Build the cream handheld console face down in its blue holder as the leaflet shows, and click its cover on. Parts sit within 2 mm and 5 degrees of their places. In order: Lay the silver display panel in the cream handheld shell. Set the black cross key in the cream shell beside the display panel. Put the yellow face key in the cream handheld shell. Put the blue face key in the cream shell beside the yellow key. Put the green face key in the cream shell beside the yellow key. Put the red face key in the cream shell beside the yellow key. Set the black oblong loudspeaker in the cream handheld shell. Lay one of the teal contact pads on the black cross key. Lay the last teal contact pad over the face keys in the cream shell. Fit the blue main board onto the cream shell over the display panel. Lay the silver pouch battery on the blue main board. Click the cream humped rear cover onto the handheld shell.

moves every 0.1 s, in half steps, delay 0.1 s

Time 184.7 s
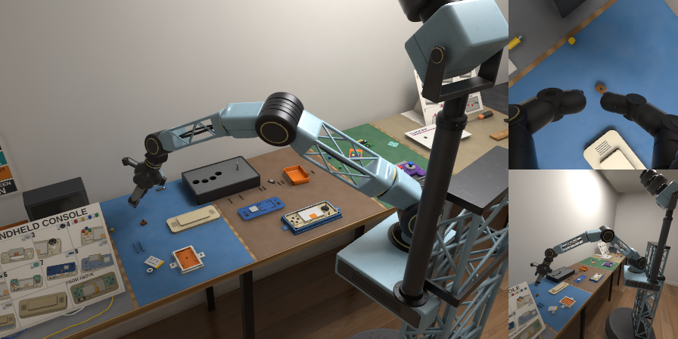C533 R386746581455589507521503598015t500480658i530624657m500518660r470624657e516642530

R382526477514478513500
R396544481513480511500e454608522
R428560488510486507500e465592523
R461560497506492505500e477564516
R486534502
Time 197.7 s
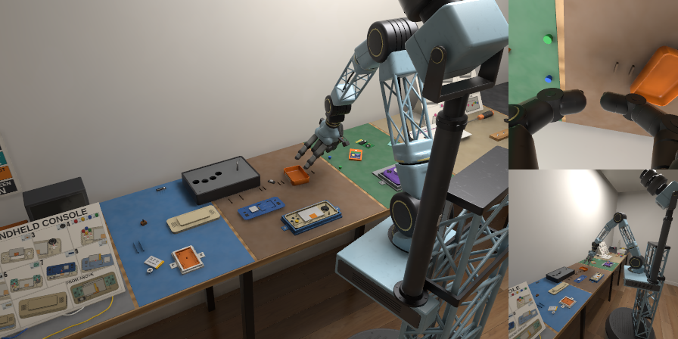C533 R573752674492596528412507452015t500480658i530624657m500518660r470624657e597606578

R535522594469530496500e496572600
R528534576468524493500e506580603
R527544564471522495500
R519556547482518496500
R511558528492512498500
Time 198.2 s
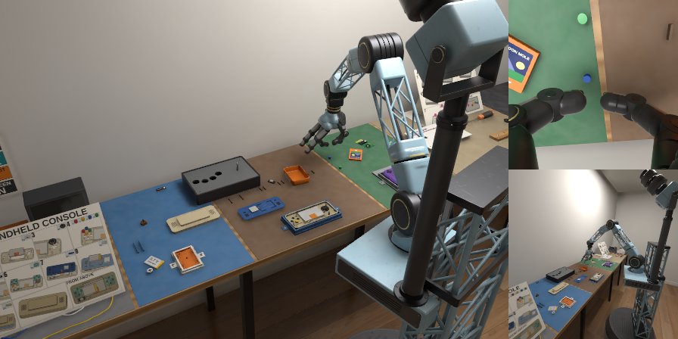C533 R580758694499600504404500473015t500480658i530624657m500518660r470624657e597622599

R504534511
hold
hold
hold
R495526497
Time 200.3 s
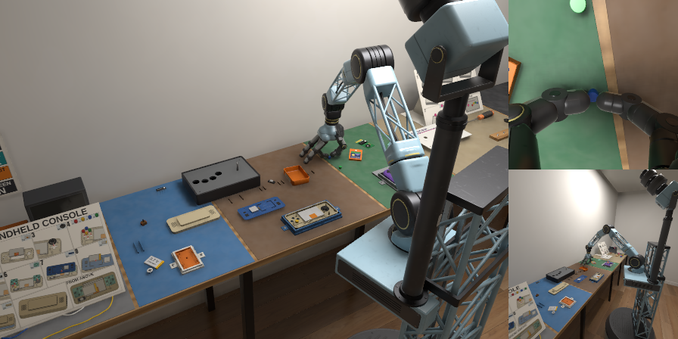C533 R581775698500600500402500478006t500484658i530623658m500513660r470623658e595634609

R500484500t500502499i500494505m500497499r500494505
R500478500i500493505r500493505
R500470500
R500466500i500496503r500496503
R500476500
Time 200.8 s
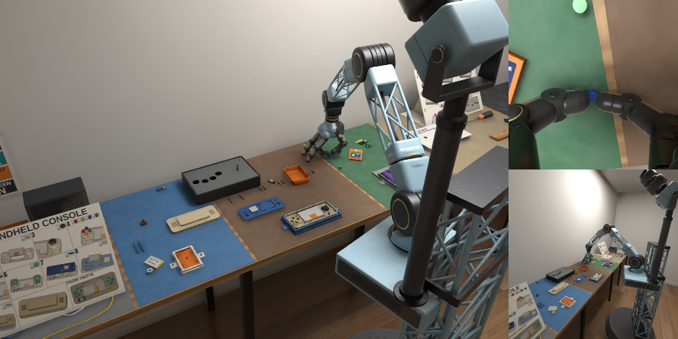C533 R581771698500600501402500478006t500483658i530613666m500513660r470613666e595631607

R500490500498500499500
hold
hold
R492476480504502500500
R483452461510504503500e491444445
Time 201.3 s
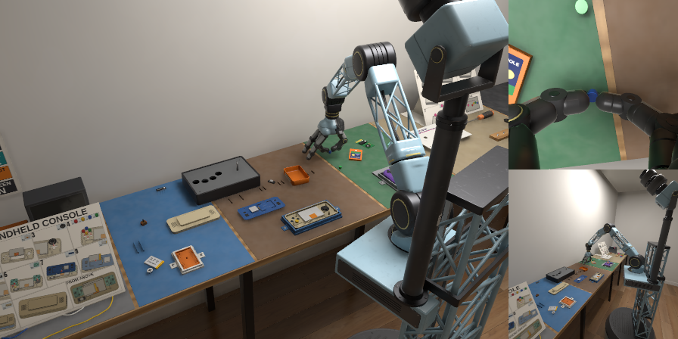C533 R581768698500600500402500478006t500484658i530611668m500513660r470611668e596630606

R476440444522504506500e487422416
R475448437529506509500e493416404
R470456428532508511500e501416396
R462464408532510513500
R454476392524512514500
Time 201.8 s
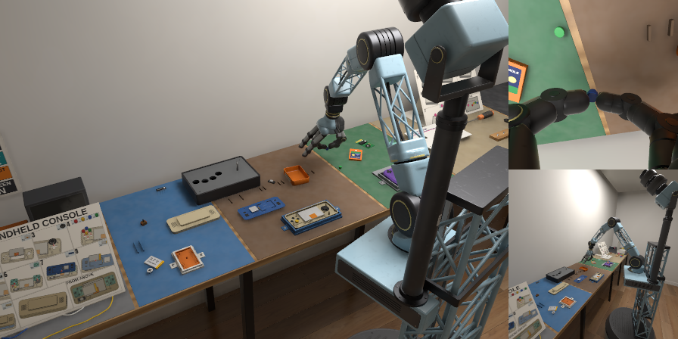C533 R575756684495598520402498483006t500484658i530611668m500513660r470611668e594612586

R451488385512514512500
R448496386500514509500
R447500388492514507500
R448500386488514507500
R448500386488514507500
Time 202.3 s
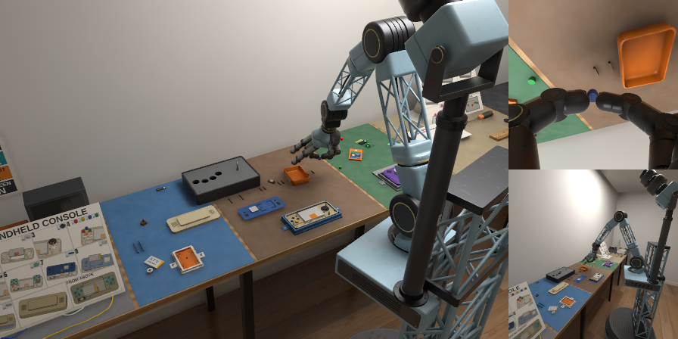C533 R561753652488595529401489496006t500484658i530611668m500513660r470611668e592598560

R448500386488514507500
R446498385488516506500
R448498386488516503500
R447500388488514503500e496486449
R446502390487514500500e502490459
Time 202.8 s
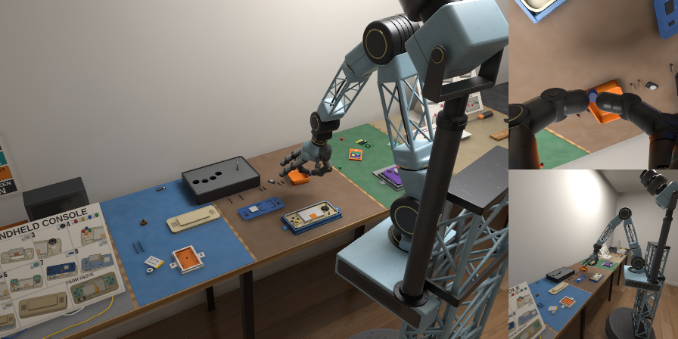C533 R548752622487597522402484512006t500484658i530611668m500513660r470611668e590593545

R447504388484514497500e494494466
R446510390479514492500
R449532398476512484500
R454552411475512479500
R466564437481508484500
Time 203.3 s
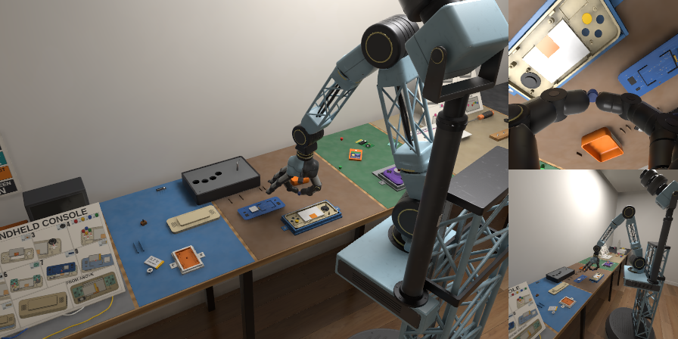C533 R536755596495599510403492524006t500484658i530611668m500513660r470611668e585593539

R481560462488506492500
R495538482495502497500
hold
hold
hold
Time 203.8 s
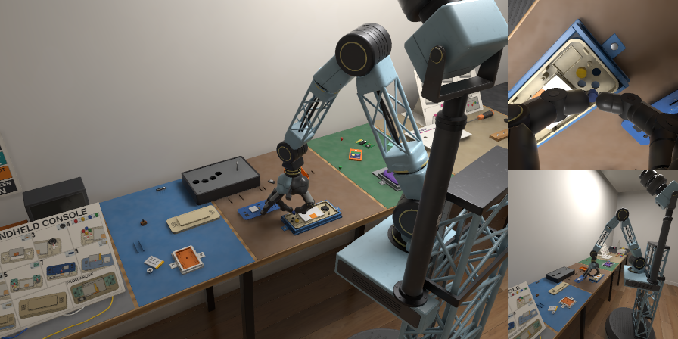C533 R532767586504600500404503529006t500484658i530611668m500513660r470611668e572599544

hold
R499502502
R496512503498502499500
R494524504496502500500
R496526503
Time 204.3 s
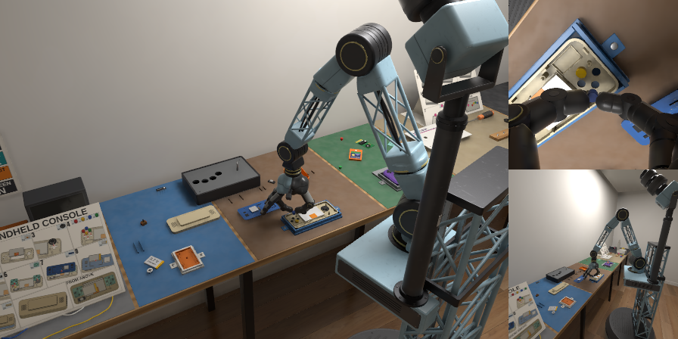C533 R532768586503600500404503529006t500484658i530611668m500513660r470611668e571600545

R499518502
R501508498
hold
hold
hold
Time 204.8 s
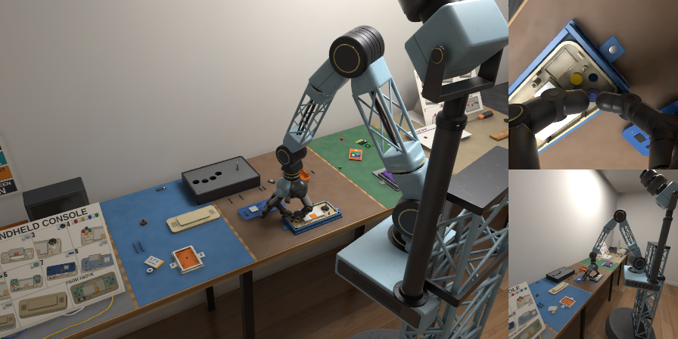C533 R531772586503600498405504530006t500484658i530611668m500513660r470611668e568602548

hold
R500502500
R500504500
R500506500
R502506501t500503498i500499500m500498499r500499500
R502504501
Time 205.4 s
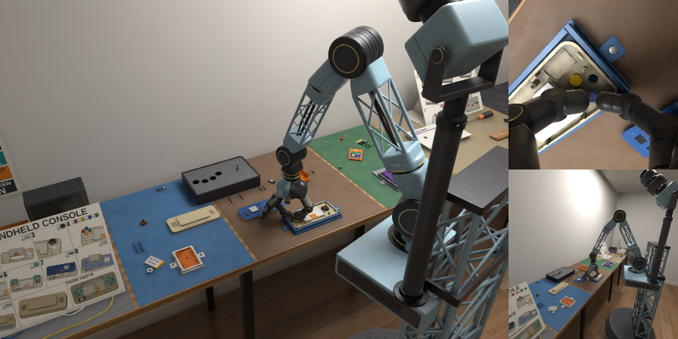C533 R531773586503600498405504530006t500484658i530611668m500513660r470611667e568602548

hold
R500502500
hold
hold
Rt500501500m500499500r500500501
Rt500500501m500499500r500500501
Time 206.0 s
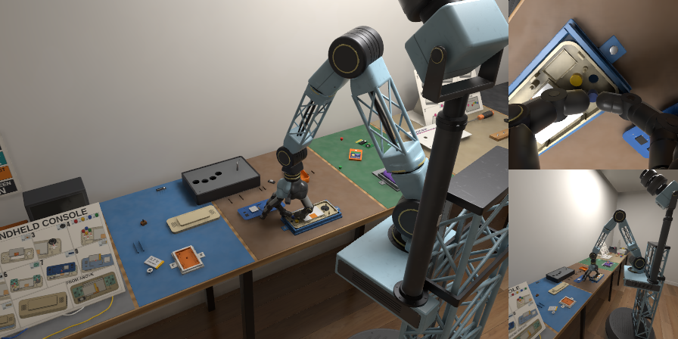C533 R531773586503600499405503530006t500484658i530610668m500513660r470611667e567603549

R500498500t500499500m500501500r500499500
R500496500r500498501
R500488500t500498499m500502500r500498501
R500480500t500499500i500505497m500502500r500505496
R500466500i500509494r500509493
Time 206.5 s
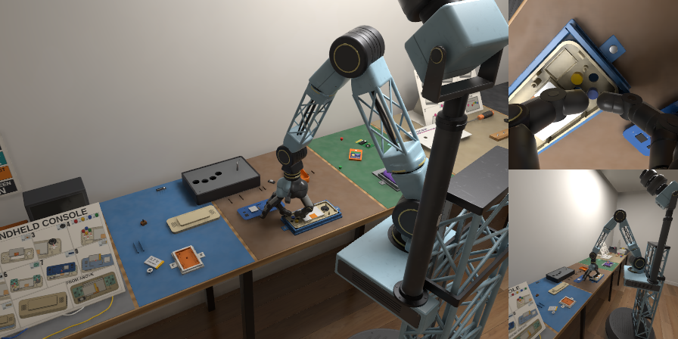C533 R531771586503600498405504530008t500483658i530610668m500514660r470611668e568602548

R500456500i500511492r500511492
R500460500i500509493r500509494
R500480500i500506495r500506495
Ri500504497
Rr500502498
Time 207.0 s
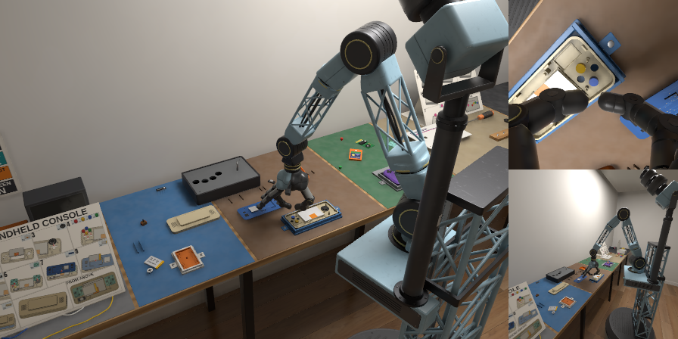C533 R531763586503600498405503530010t500482658i530623659m500515660r470622659e574598543

Ri500501499r500503497
R510496511504502502500t500498500m500503500r500503497
R526488534506504505500r500505496
R546486562510504511500i500501499m500502500r500503497
R562490588515506514500
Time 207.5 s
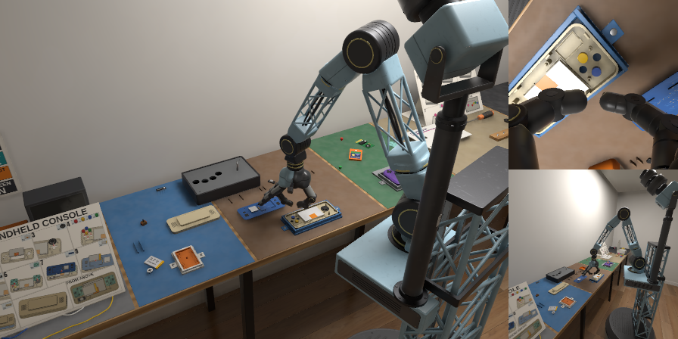C533 R536762593499600502405498531014t500481658i530624657m500518660r470621661e579597544

R573496602518508513500t500499500r500505496
R576500605514508509500r500505496
R574500609509510504500
R574500609508510502500
R573500606508510502500
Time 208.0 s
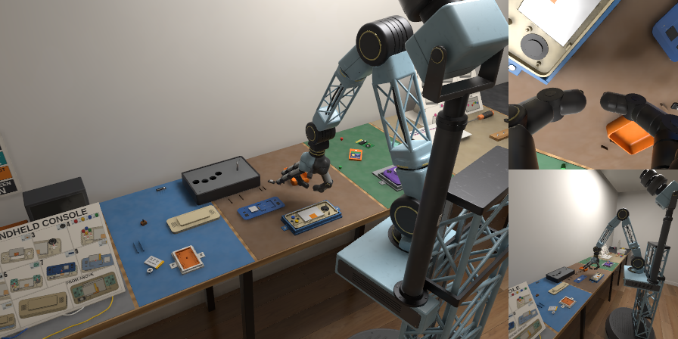C533 R552761618492599513408488537015t500480658i530625657m500518660r470624658e587597552

R575498607506510501500e517514548
R574498609507512499500
R572500608507512499500
R575500607505510498500
R575500607502510496500
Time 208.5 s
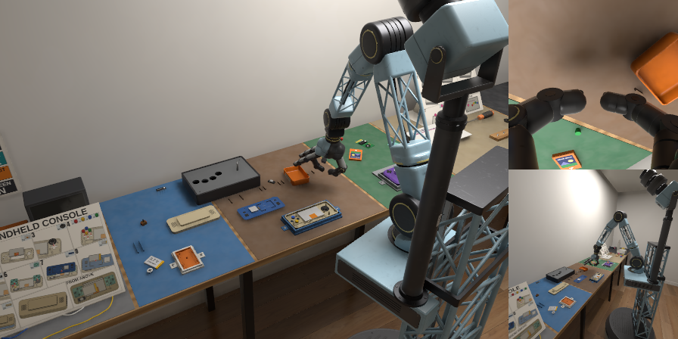C533 R573761649494598518412486546015t500480658i530625657m500518660r470624657e593602569

R572500608491510496500
R569500606477508493500
R562508597470506492500
R544528570478504494500
R526534539490504497500
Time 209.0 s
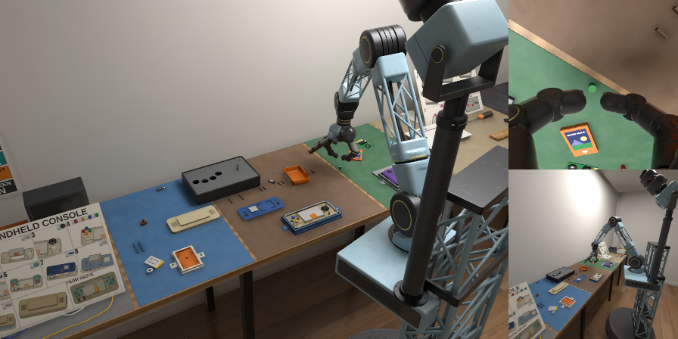C533 R588762673499600503415498552015t500480658i530625657m500518660r470624657e595612586

R511520514498502499500
R503504504
hold
hold
R496518500
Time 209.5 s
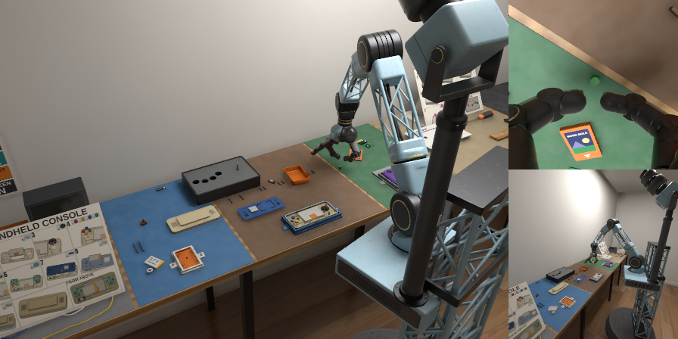C533 R591766676500600500415500553015t500480658i530625657m500518660r470624657e596617593

R491536500
R493544501
R497534501
R501524498501498498500
R498518499
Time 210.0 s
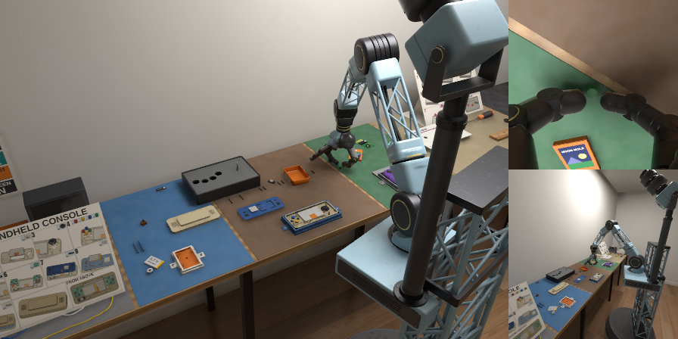C533 R590774677500600500415500553015t500480658i530625657m500518660r470624657e594621597

R498508499500500500500
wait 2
R500500500
Rt500502500m500498500
Rt500505500m500495500
Rm500495500
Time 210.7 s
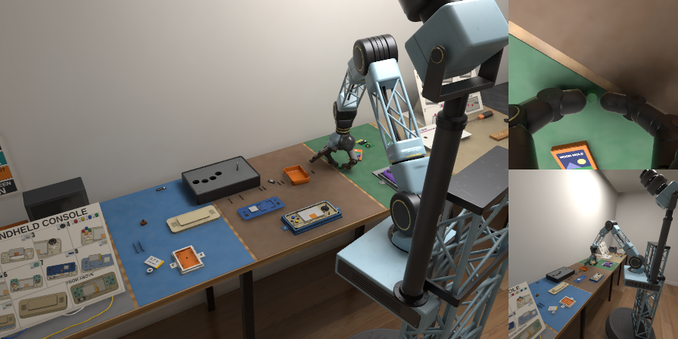C533 R590776676500600500415500553014t500480658i530625657m500518660r470624657e594622598

Rt500504500m500495500
Rt500504500m500495500
Rt500499499m500499499
Rt500501499i500496504m500497498r500497502
R500498500t500501498i500493506r500495504
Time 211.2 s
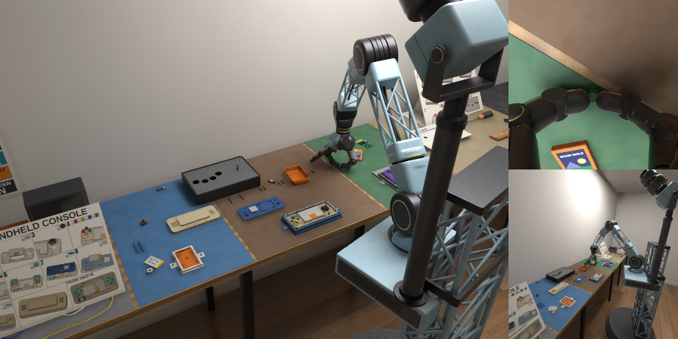C533 R590776676500600500415500553006t500484659i530625657m500513661r470624657e594622598

R500494500t500503499m500496499r500493506
R500486500r500492506
R500478500i500495503r500492506
R500468500i500495504r500495504
R500464500i500494504m500496498r500496503
